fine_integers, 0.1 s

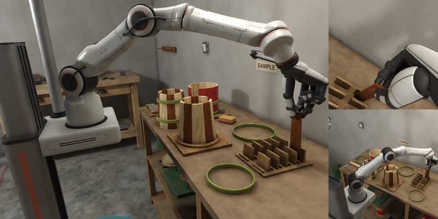R 785 -364 200, 0 0 -100, 100 -1 0, 7, tips 21 51 177, 34 78 178, 9 79 178, -14 57 94, -31 56 85. Base. Camera 126 -1004 494, 25 92 -30, 96 -29 -8
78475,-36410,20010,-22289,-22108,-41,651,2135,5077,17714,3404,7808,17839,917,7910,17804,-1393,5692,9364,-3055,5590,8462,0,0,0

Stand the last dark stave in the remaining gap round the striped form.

78500,-36393,20055,-22287,-22106,-40,0,2233,6699,17158,3236,7353,17567,815,7452,17531,-1394,5739,9005,-2957,5640,8117,3,3,0
